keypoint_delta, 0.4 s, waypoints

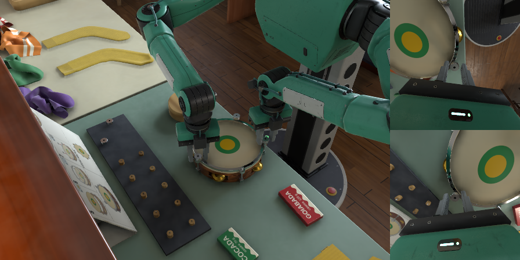R -3 806 701, 0 100 0, 99 0 17, 31. L 198 804 767, 0 100 1, 95 0 32, 31. Base. Camera 877, -1 71 71, 100 1 0

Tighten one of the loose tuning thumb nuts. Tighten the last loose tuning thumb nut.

R499500502529500461474500535 L500500500467501532533501467 B500500500
